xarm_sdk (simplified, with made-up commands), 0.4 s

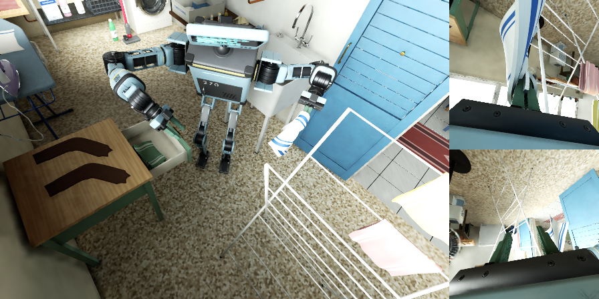R 546 -89 1044, 6 76 -64, -100 1 -9, 51. L 359 442 1102, 83 -23 -50, 26 96 0, 3. Base. Camera 1141 162 1806, -59 -4 -81, -20 97 10
right.set_servo_cartesian([546.5, -89.1, 1044.0, -172.3, 49.6, -84.5])
right.set_gripper_position(392)
left.set_servo_cartesian([358.6, 441.8, 1102.3, -179.9, 59.8, 164.8])
left.set_gripper_position(25)
base.move(0.0, 0.0, 0.0)

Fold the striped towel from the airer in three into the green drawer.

right.set_servo_cartesian([546.8, -89.3, 1044.0, -172.3, 49.6, -84.5])
left.set_servo_cartesian([403.2, 372.8, 1110.6, -179.7, 58.2, 163.6])
left.set_gripper_position(0)
base.move(-0.1, 0.0, 0.0)
